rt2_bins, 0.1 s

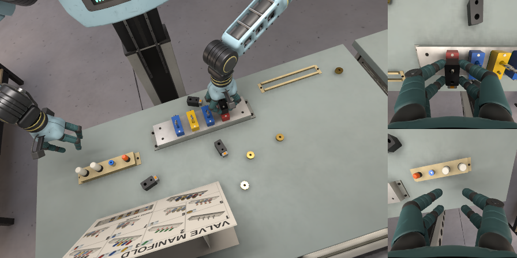R 373 -300 170, 0 0 -100, -18 -98 0, 35, tips 18 -25 131, 19 25 131, -19 25 131, -19 -25 131. L 380 192 99, 2 0 -100, -1 -100 0, 20, tips 19 18 130, 19 -19 130, -19 -18 130, -19 18 130. Base. Camera 765 67 763, -45 1 -89, 29 95 -14

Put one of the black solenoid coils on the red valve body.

0 128 128 128 128 128 128 176 128 128 128 128 128 128 128 128 128 128 128 128 128 128 126 128 128 128 242 128 128 128 128 128 128 128 128 128 128 128 128 128 128 128
